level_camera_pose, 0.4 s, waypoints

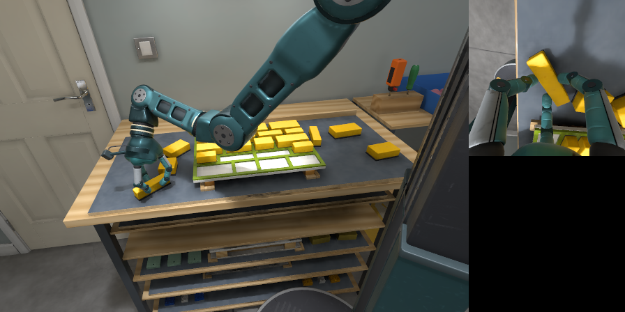R -268 477 593, -3 100 2, 25 -1 97, 38, tips 0 -25 152, 25 15 153, -23 13 152. Base. Camera 1404, -3 55 83, 100 5 0
R433619398497600502525499597038t500500500i500500500m500500500 B500500500

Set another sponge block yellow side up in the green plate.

R436612399448582523514481597023t500505499i489493496m507496497
